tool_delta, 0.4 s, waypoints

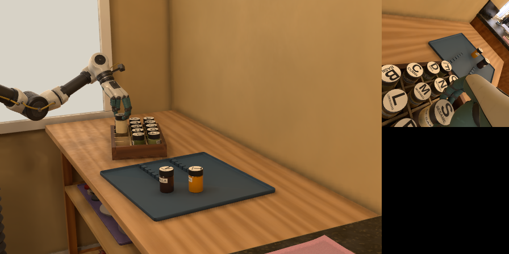R -281 503 2036, 0 100 0, 74 0 -68, 39, tips 15 20 125, 24 74 126, 6 74 125, -10 43 56, -22 42 51. Base. Camera 637, 0 26 96, 100 1 0

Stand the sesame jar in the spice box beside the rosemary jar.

R500500551500500500485t501512498i499493499m500493498r500500500l500499501 B500500500
